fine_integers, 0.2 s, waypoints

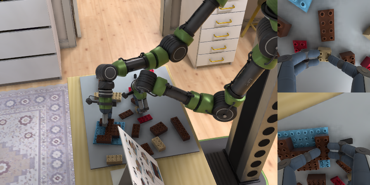R 674 65 31, 2 -1 -100, -24 -97 1, 15, tips 0 -16 128, 12 16 130, -12 16 130. L 516 8 26, 0 0 -100, 22 -97 0, 18, tips 0 18 130, 12 -17 131, -12 -17 131. Base. Camera 733 1135 1200, -14 -72 -68, -98 19 0
67362,6524,3062,31092,-3752,265,1489,0,-1586,12761,1152,1612,12983,-1151,1614,12952,51566,770,2591,31196,3522,2,1801,0,1818,13031,1152,-1697,13119,-1151,-1688,13115,0,0,0

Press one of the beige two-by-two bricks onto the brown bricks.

67230,6294,1815,30996,-3750,119,0,0,-704,12332,1151,830,12666,-1152,879,12654,51657,784,2415,31201,3523,-28,326,0,514,12182,1152,-808,12650,-1151,-694,12602,-4,-4,0
